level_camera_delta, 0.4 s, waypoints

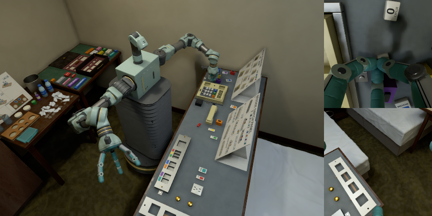R -206 744 393, 38 49 -78, -88 44 -16, 142, tips 0 -82 147, 71 41 147, -71 41 147. L 377 1155 1454, 7 100 5, -10 -4 99, 0, tips 0 6 146, 7 -5 147, -7 -5 147. Base. Camera 1182, -4 71 70, 100 6 0

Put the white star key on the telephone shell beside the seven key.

R499500500t500500500m500500500 L507501528500500500501t500492496i489507494m510507494 B500500500
